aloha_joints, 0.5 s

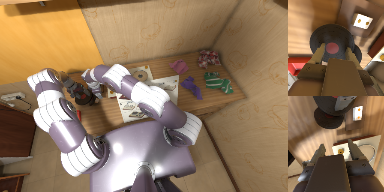R joints -44 64 6 59 -5 42 -43, 481 203 129, 15 7 -99, 99 0 15, 76. L joints 22 62 17 59 9 48 -28, 521 348 67, -5 -14 -99, 0 -99 14, 68. Torso joints 774. Base. Camera 5 -13 832, 46 -11 -88, -23 -97 0
[0.382, 1.081, 0.301, 1.034, 0.150, 0.831, -0.492, 0.72, -0.771, 1.115, 0.099, 1.025, -0.080, 0.742, -0.747, 0.81, 0.774, 0.000, 0.000, 0.000]

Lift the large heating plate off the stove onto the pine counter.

[0.410, 1.129, 0.281, 0.987, 0.147, 0.858, -0.516, 0.72, -0.771, 1.125, 0.094, 1.014, -0.080, 0.750, -0.748, 0.81, 0.774, 0.000, 0.000, 0.000]
